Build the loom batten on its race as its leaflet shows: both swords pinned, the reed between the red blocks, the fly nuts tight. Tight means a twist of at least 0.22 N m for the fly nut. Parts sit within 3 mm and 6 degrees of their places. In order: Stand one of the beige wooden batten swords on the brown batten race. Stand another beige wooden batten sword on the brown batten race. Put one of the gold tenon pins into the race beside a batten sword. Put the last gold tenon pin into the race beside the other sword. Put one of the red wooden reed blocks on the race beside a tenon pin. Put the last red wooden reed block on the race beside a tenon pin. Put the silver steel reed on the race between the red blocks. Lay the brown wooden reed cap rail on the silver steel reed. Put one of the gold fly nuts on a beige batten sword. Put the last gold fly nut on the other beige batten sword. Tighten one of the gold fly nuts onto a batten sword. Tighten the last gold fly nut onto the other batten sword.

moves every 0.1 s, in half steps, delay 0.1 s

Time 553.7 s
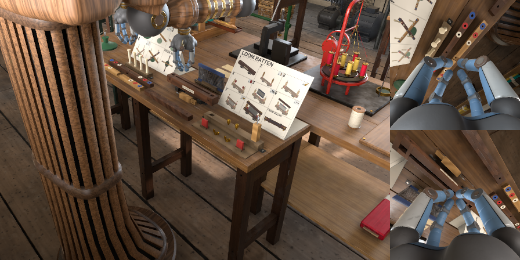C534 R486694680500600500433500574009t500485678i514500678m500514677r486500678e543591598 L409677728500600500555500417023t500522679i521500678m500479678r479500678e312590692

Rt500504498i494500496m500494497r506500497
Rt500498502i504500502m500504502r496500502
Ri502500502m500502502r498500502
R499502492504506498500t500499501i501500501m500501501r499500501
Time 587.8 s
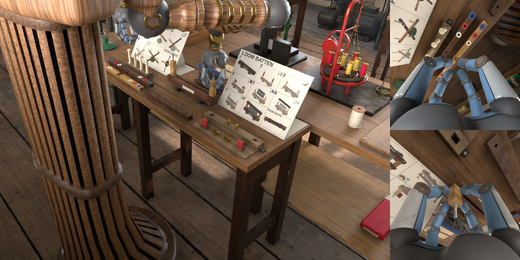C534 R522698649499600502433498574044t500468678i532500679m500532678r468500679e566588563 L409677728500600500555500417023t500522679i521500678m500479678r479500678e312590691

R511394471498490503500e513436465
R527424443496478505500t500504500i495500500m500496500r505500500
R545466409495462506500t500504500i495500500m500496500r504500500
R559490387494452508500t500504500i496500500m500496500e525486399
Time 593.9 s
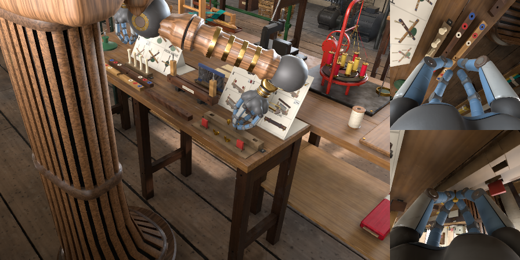C534 R548718587451587503435465433010t500486677i516501677m501516678r486499677e567611491 L409677728500600500555500417023t500522679i521500678m500479678r479500678e312590692

R497460498
R496454499500500500500i460498469
R489450502501498496500
R482450507504494488500e510458497
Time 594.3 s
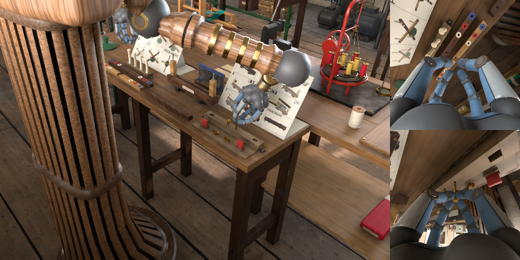C534 R547709587452587503434466433010t500486677i516501677m501515678r486499677e568604490 L409677728500600500555500417023t500522679i521500678m500479678r479500678e312590692

R467462515509490477500
R453476523512486467500
R441484529514484458500
R436488530516482455500i461498468r538503470
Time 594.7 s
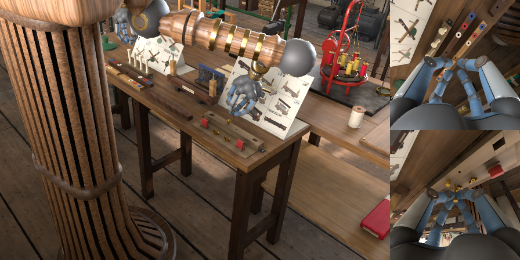C534 R540703591470595506435484425010t500486677i516501677m501515678r486499677e570595491 L409677728500600500555500417023t500522679i521500678m500479678r479500678e312590692

R435490531517480453500
R433492533517480453500
R431494536517480453500
R430494545517480453500
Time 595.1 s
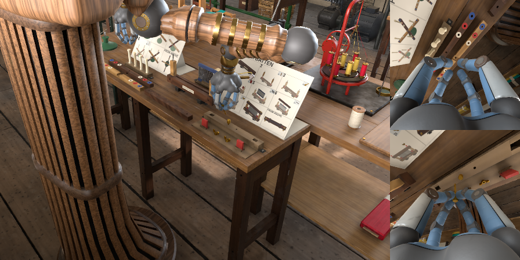C534 R527701599503599516447515416010t500486677i516501677m501515678r486499677e573595505 L409677728500600500555500417023t500522679i521500678m500479678r479500678e312590692

R426498557518482456500e495570628
R424504566515486459500
R425510574513488465500
R424514583510488470500i460497468r537504471
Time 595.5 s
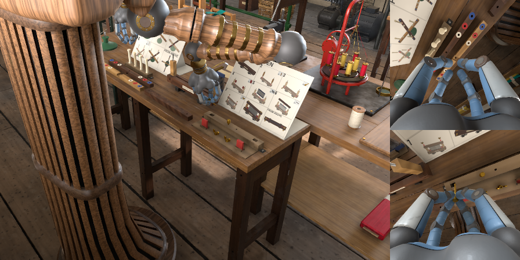C534 R512701612530591530466539414010t500486677i516501677m501515678r486500677e570610535 L409677728500600500555500417023t500522679i521500678m500479678r479500678e312590692

R422516589507490473500
R422516592508492476500e428560648
R424516593508490476500e419554634
R424516590508490476500e411542628
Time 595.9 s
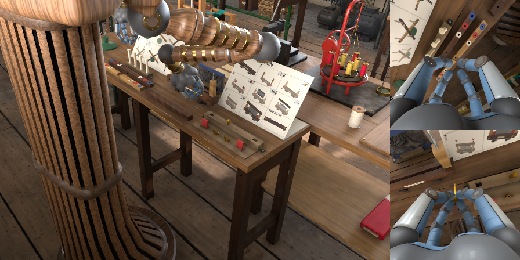C534 R498703630543583537479548415010t500486677i516500677m501515678r486500677e559620561 L409677728500600500555500417023t500522679i521500678m500479678r479500678e312590692

R421516593511490476500
R420518598511490476500
R418518601509490474500
R418518601509488474500
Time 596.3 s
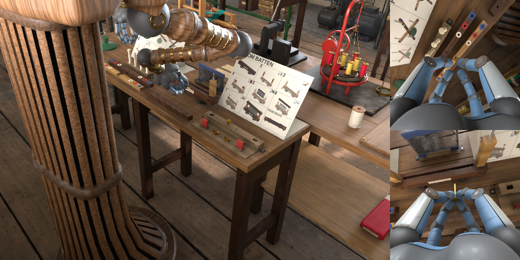C534 R481707652554571545495556417010t500486677i516500677m501515678r486500677e537628588 L409677728500600500555500417023t500522679i521500678m500479678r479500678e312590692

R419518599511488476500
R421518601511488476500
R423522597509490477500
R438534584507492483500
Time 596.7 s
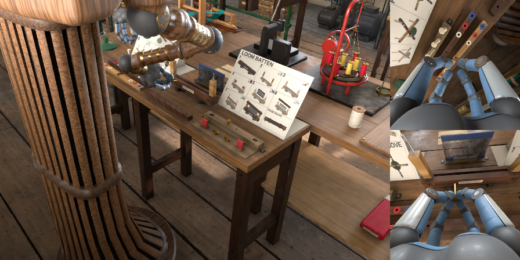C534 R461711677563555555514561422010t500486677i516500677m501515678r486500677e503631611 L409677728500600500555500417023t500522679i521500678m500479678r479500678e313590692

R457542565506494489500
R479536542t501527481i460496467m498460467r537504471
R493526522500496500500
R500518510
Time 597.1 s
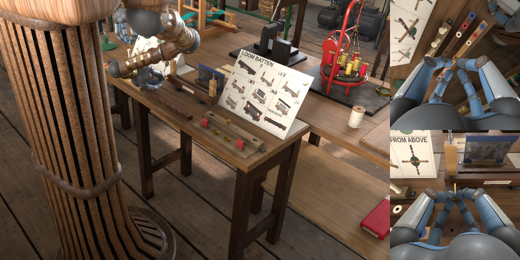C534 R452718689566548558521562424010t500486677i515500677m501515678r486500677e490634613 L409677728500600500555500417023t500522679i521500678m500479678r479500678e313590692

R502508504
R500502500
hold
R501498498
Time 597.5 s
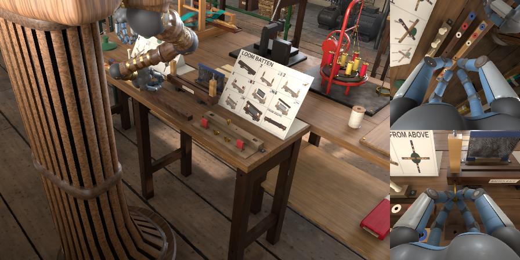C534 R452721691565549558522562424010t500486677i515500677m500515677r486500677e489635613 L409677728500600500555500417023t500522679i521500678m500479678r479500678e313590692

hold
hold
hold
hold
R502498497
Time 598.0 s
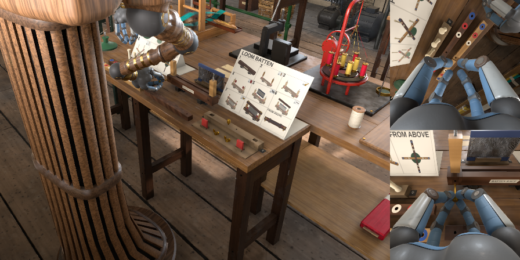C534 R452721691565549558522562424010t500486677i515500677m500515677r486500677e489635613 L409677728500600500555500417023t500522679i521500678m500479678r479500678e313590692

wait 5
Rt501527481r537505472
hold
Rt501527481m498460468
Rt501527481
Rt501527481
R503496500t501527481
R508496503t501527481
R509498504500498500500t501527481
R509500504t501527481
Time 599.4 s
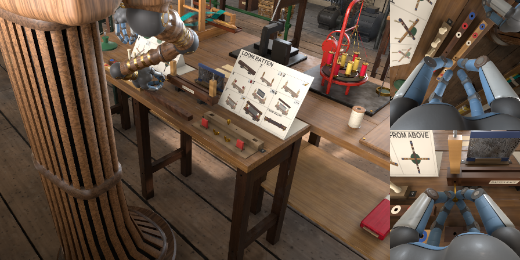C534 R453721692565549558522562424010t500486677i515500677m500515677r486500677e490635613 L409677728500600500555500417023t500522679i521500678m500479678r479500678e313590692

R508500506t501527481
R508500506t501527481
R506498502t501527481
Rt501527481r537506472
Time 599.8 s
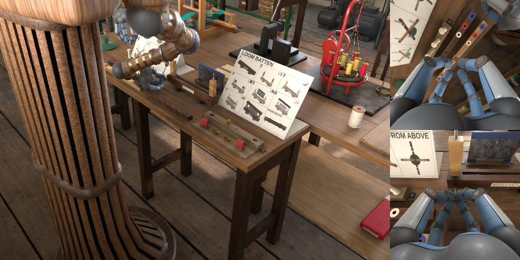C534 R455721694564549559522562425010t500486677i515500677m500515677r486500677e491634613 L409677728500600500555500417023t500522679i521500678m500479678r479500678e313590692

Rt501527481
Rt501527481
Rt501527480
R503498500t501527480
R504500501t501527480
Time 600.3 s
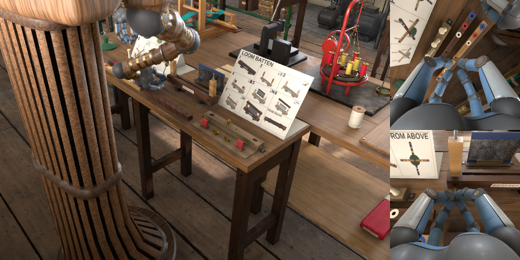C534 R455721694564549559522562425010t500486677i515499677m500515677r486500677e491634613 L409677728500600500555500417023t500522679i521500678m500479678r479500678e313590692

R506504502505500496500t501527481
R508506503510500490500t501527481
R509506504510500490500t501527481
R513504509508500493500t501527481
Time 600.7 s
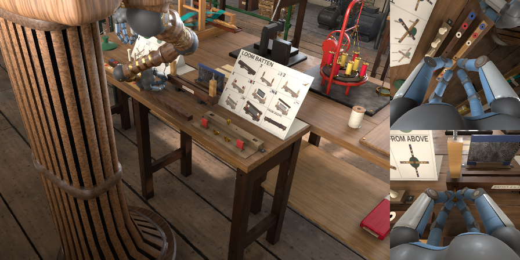C534 R457723696567542561525564428010t500486677i515499677m500515677r486500677e488636613 L409677728500600500555500417023t500522679i521500678m500479678r479500678e313590692

R516502512506500495500t501527481
R518500513505500496500t501527481
R514498508t501527481i460498467
Rt501527481
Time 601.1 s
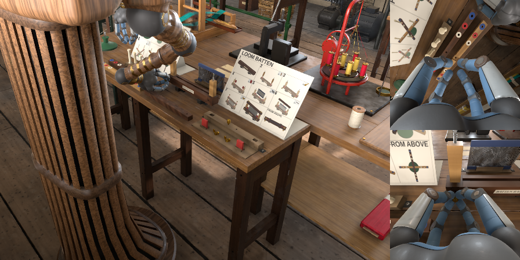C534 R460723699568538562527566430010t500486677i515499677m500515677r486500677e487637613 L409677728500600500555500417023t500522679i521500678m500479678r479500678e313590692

R500498497t501527481m498460467
Rt501527481
Rt501527481
Rt501527481
Rt501516490i476498484m499475484r522503486
Rt500501499i497500499m500497499r502500499
Rt500499500i501500500m500501500r499500500
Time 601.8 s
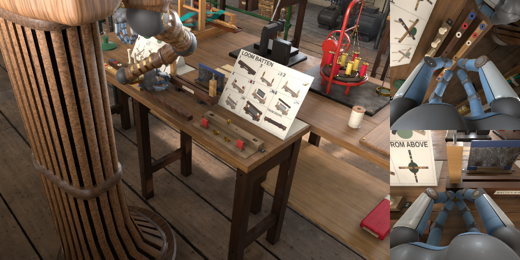C534 R460723699568538562527566430010t500486677i515499677m500516678r486500677e487636613 L409677728500600500555500417023t500522679i521500678m500479678r479500678e313590692

Rt500499500i501500500m500501500r499501500
Rt500499499i501500499m500501499r499501499
Rt500498499i502500499m500501499r498501499
Rt500497499i503500499m500502499r497500499
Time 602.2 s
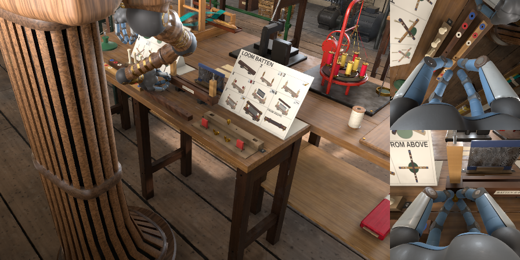C534 R460723699568538562527566430016t500483677i518500677m500519678r482500678e487636613 L409677728500600500555500417023t500522679i521500678m500479678r479500678e313590692

Rt500498500m500502499
R499498494499500502500t500495501i505500501m500505500r495500501
R493498490494500505500t500495501m500505501r495500501
R486496485491500508500t500495501r496500501
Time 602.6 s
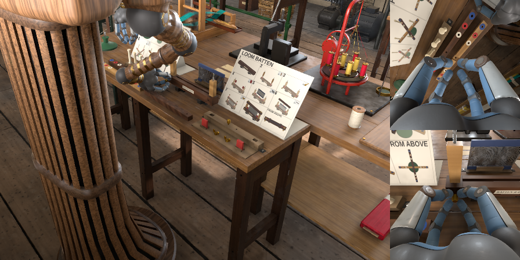C534 R460723698568540562527565429024t500479678i522500677m500522677r478500678e488636613 L409677728500600500555500417023t500522679i521500678m500479678r479500678e313590692

R485492484492500511500i502500501
R483486493493500510500t500499501
R482474511r499500501
R483472520
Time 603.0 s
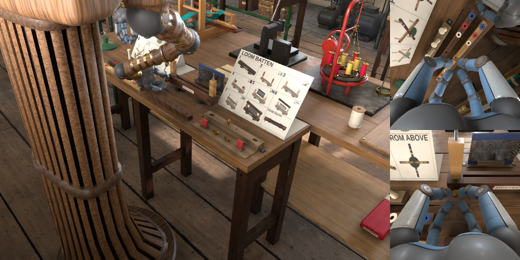C534 R456721697565548559522563425030t500475679i524500678m500524678r476500678e491635613 L409677728500600500555500417023t500522679i521500678m500479678r479500678e313590692

R492484511
R499496504
R508498503
R511498506
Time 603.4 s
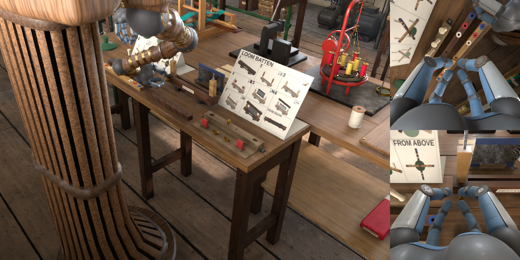C534 R454719700565548559522562425029t500475679i524500678m500524678r475500679e489633615 L409677728500600500555500417023t500522679i521500678m500479678r479500678e313590692

R514498508
R514498508m500501501
R511498508
R508498506
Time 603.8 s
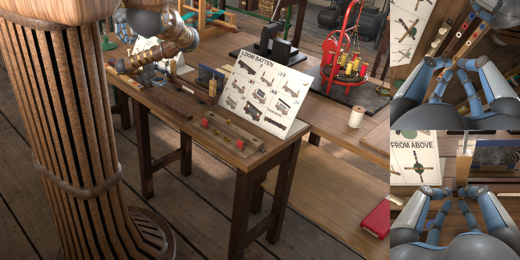C534 R457719702565548559522562425030t500475679i524500678m500525679r475500679e490633615 L409677728500600500555500417023t500522679i521500678m500479678r479500678e313590692

R508496503500500500500
hold
hold
R491480488
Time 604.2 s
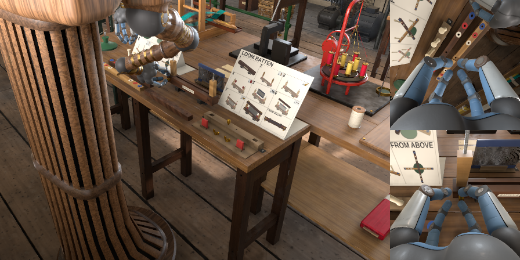C534 R457719702565549559522562425031t500475679i524500678m499525679r475500679e490633615 L409677728500600500555500417023t500522679i521500678m500479678r479500678e313590692

R479462472t500501500i499500501m502498500r501500500e503482510
R472448447498500503500t500503499i496500499m500495498r505500498
R480440426493504510500t500501500i499500500m500499500r501500500
R515448409487510518500
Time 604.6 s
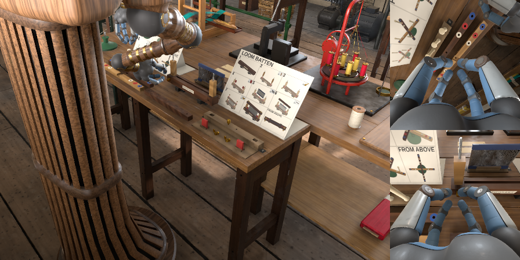C534 R453709692563552558519561423026t500477678i522500678m500523678r477500678e496628615 L409677728500600500555500417023t500522679i521500678m500479678r479500678e313590692

R552462396482514524500m500501501
R572470392479514529500
R578474391477516531500
R578476391477516531500e616498417
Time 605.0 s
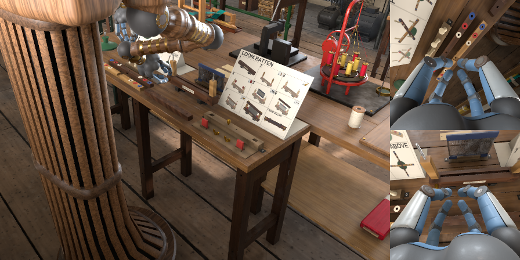C534 R463703672556569545503553415028t500477679i523500679m500524679r476500679e515628607 L409677728500600500555500417023t500522679i521500678m500479678r479500678e313590692

R575474391477516531500e611462427
R573476397477516531500e612418439
R574480403479516532500e606420427
R576484410481516533500e599456396
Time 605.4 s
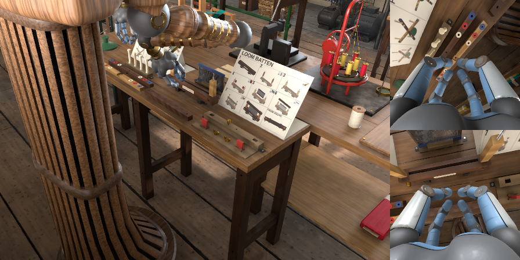C534 R479698650542586529483538409028t500477679i523500679m500524679r476500679e540619591 L409677728500600500555500417023t500522679i521500678m500479678r479500678e312590692

R577486415481518533500
R579486419482518534500
R580488425486518537500
R581492431488520536500
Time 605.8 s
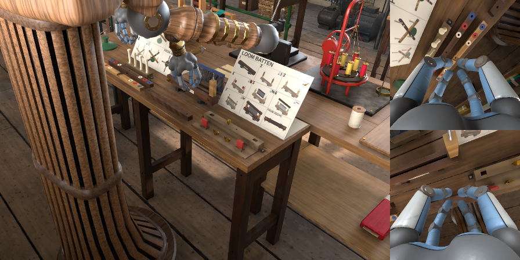C534 R497696630518598512462518409028t500477679i523500679m500524679r476500679e564612556 L409677728500600500555500417023t500522679i521500678m500479678r479500678e312590692

R583494435487520538500
R587494435489522539500
R592496436489524542500
R597498432488524543500
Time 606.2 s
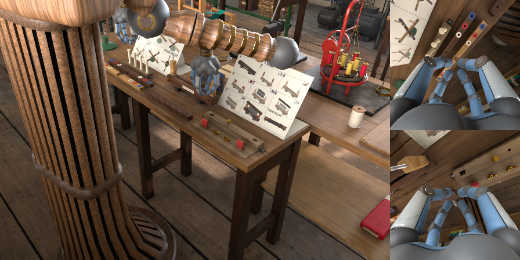C534 R512695618494600504448501415028t500477679i523500679m500524679r476500679e570612531 L409677728500600500555500417023t500522679i521500678m500479678r479500678e312590691

R604502430490524544500
R605514428490526544500
R599530434492524541500
R580548445495518531500
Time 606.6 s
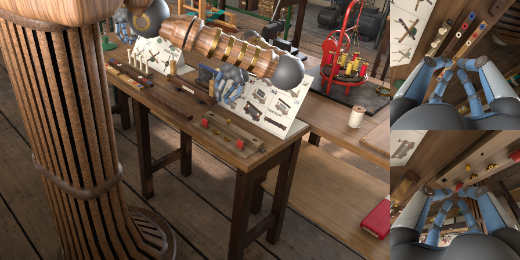C534 R534697603462593501437475427028t500477679i523500679m500524679r476500679e568615502 L409677728500600500555500417023t500522679i521500678m500479678r479500678e312590692

R557554460497512518500
R533544475497506508500e490518493
R516528485499502502500e498506503
R506514492500502500500
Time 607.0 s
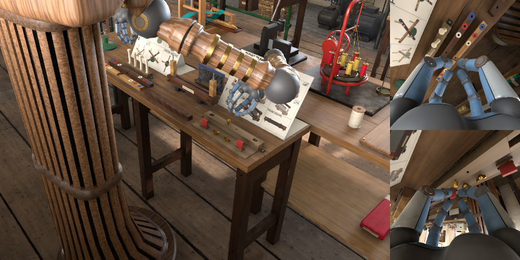C534 R545707596450586503435465432028t500477679i523500679m500524679r476500679e563623493 L409677728500600500555500417023t500522679i521500678m500479678r479500678e312590692

R502506497
hold
R500500497
hold
hold
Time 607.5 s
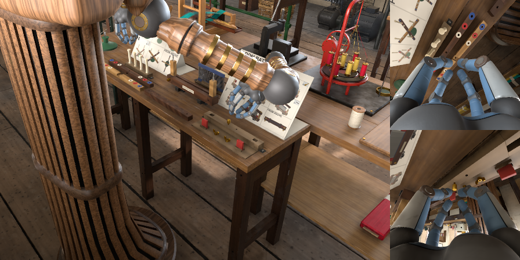C534 R546708595450587503435465433028t500477679i523500679m500524679r476500679e562623493 L409677728500600500555500417023t500522679i521500678m500479678r479500678e312590692

R498498499
hold
R497498500
hold
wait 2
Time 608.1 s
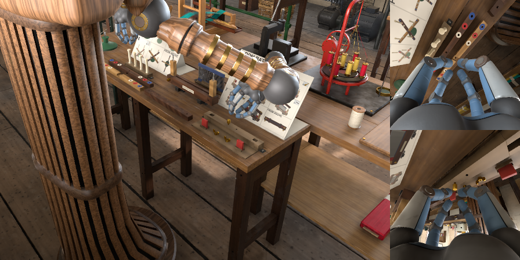C534 R545708596450587503435465433028t500477679i523500679m500524679r476500679e563623493 L409677728500600500555500417023t500522679i521500678m500479678r479500678e312590692

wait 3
R491518498
R484536498
R478544499
R478542499
R481532499
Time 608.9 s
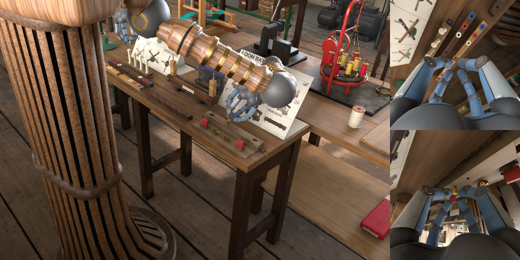C534 R543714596450587503435465433028t500477679i523500679m500524679r476500679e561627494 L409677728500600500555500417023t500522679i521500678m500479678r479500678e312590692

R487522498e498508509
R491512498
R494506498t500503500i498500500m500497500r503500500
Rt500505500i496500500m500494500r505500500
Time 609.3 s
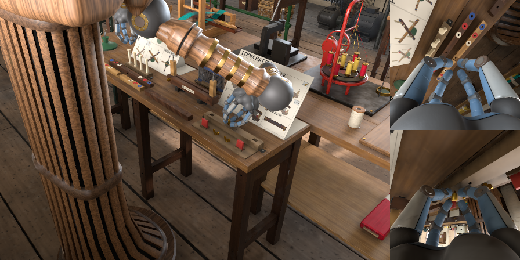C534 R540720596450587503435465433027t500477679i523500679m500524679r476500679e560630494 L409677728500600500555500417023t500522679i521500678m500479678r479500678e312590692

Rt500505500i495500500r506500500
Rt500505500i495500500m500494499r506500499
Rt500505500i495500500m500494499r506500499
Rt500500499i495500500m500499500r506500500
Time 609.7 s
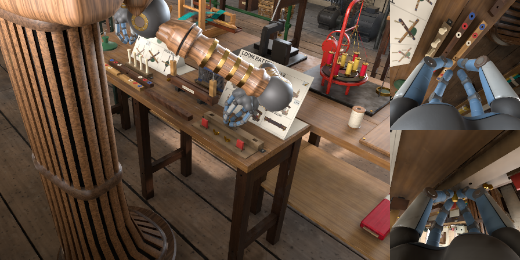C534 R539720596450587503435465433016t500482679i518500679m500518679r482500679e560630494 L409677728500600500555500417023t500522679i521500678m500479678r479500678e312590692

Rt500506496i491500495m500491495r509500495
Rt500518489i475500483m500474483r525500483
Rt500527482i463500471m500462471r537500470
Rt500521487i470500479m499470479r530501479
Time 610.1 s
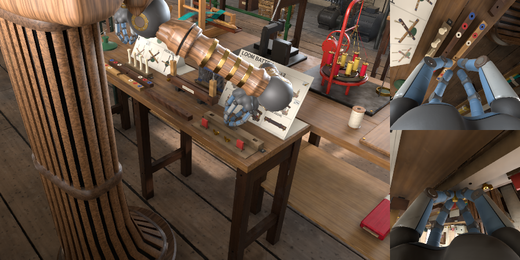C534 R539721596450587503435465433011t500485678i516500678m501516678r485500678e560630494 L409677728500600500555500417023t500522679i521500678m500479678r479500678e312590692

Rt500523485i467499475m499466475r532501476
Rt500525483i463499471m499463472r536501472
Rt500528480i460499467m499460467r539501468
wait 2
R497490498
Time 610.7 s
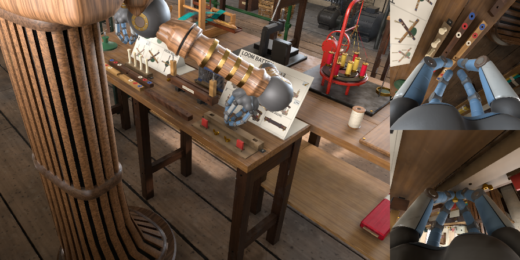C534 R540721596451587503435465433010t500485677i516501678m501515678r486499678e560630494 L409677728500600500555500417023t500522679i521500678m500479678r479500678e312590692

R497480498
R498472499
R498468499
R497460498
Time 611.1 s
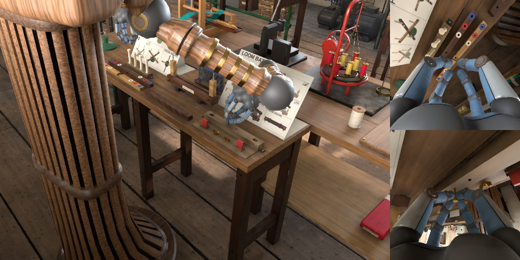C534 R540717596451587503435465433010t500485677i516501678m501515678r486499678e560629494 L409677728500600500555500417023t500522679i521500678m500479678r479500678e312590692

R496454499
R492450501502498497500e512474501
R484452505506494489500i460497467m498461469r538502469e514468501
R472462511508490479500
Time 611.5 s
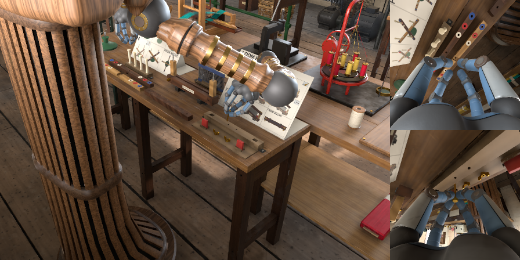C534 R538706597454589504435469431010t500485677i516501678m501515677r486499677e562622492 L409677728500600500555500417023t500522679i521500678m500479678r479500678e312590692

R457474518511486468500
R449484522512484459500
R442488524516482455500
R441490526517482453500
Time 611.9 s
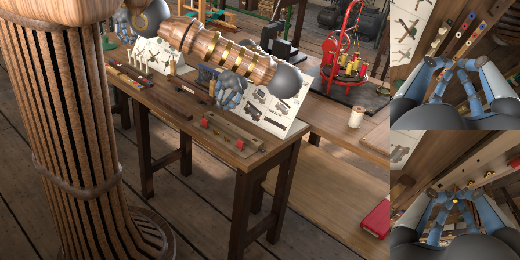C534 R529702602481598509438495422010t500485677i515500678m500515677r486499677e565617495 L409677728500600500555500417023t500522679i521500678m500479678r479500678e312590692

R441492526517482453500
R445496527516480455500
R450500528516480455500t500527481r539503468
R456504530517482453500
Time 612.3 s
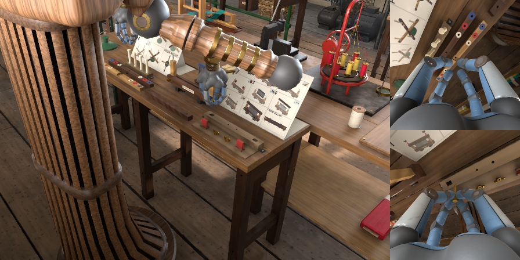C534 R518701608513597520454524415010t500485677i515500678m500515677r486499677e568618509 L409677728500600500555500417023t500522679i521500678m500479678r479500678e312590692

R460508530517482453500e490534597
R465514531517482453500e484536603
R470522530517482450500i459496466e478538608
R476528532517480450500e470536607
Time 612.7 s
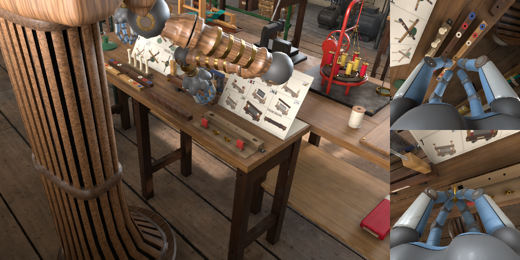C534 R511703615538586534475545415010t500485677i515500678m500515677r486499677e566623525 L409677728500600500555500417023t500522679i521500678m500479678r479500678e312590692

R482532534516480452500
R484536535516482452500
R484542538516484455500
R482550541513486462500
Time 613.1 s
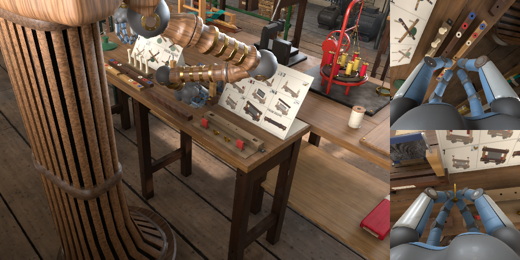C534 R508710624559563550505559420010t500485677i515500678m500515677r486499677e558631548 L409677728500600500555500417023t500522679i521500678m500479678r479500678e312590692

R483552540510488473500
R486544529506494485500
R491532518
R496518509
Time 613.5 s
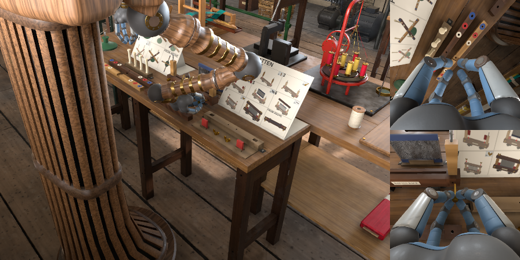C534 R504720633565548558521562425010t500485677i515500678m500515677r486499677e547640563 L409677728500600500555500417023t500522679i521500678m500479678r479500678e312590692

R499508502
R500502500
Rt501527481m498461470r538504469
hold
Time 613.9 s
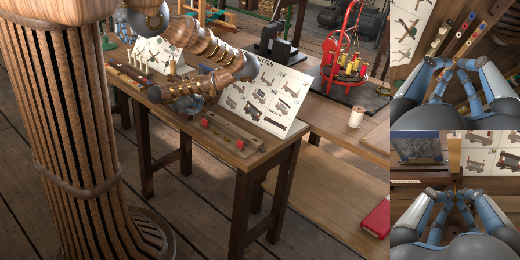C534 R504721634565549558521562424010t500485677i515500678m500515677r486499677e546640563 L409677728500600500555500417023t500522679i521500678m500479678r479500678e312590692

hold
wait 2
R502500494
hold
Rt501527481i459495465
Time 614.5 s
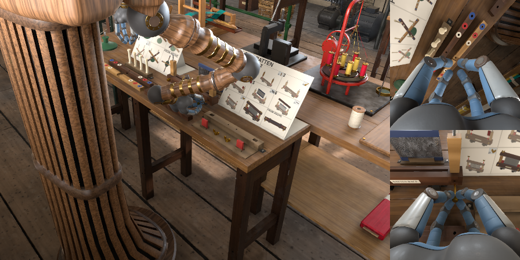C534 R504721633565549558521562424010t500485677i515500678m500515677r486500677e546640563 L409677728500600500555500417023t500522679i521500678m500479678r479500678e312590692

hold
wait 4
R503498500
R505498504498502499500
R505496506
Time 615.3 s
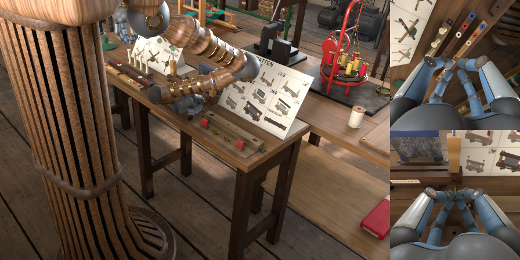C534 R504721634565549558521562424010t500485677i515500678m500515677r486500677e546640563 L409677728500600500555500417023t500522679i521500678m500479678r479500678e312590692

R505498506501502498500
R508500506
R509500504
R508498503
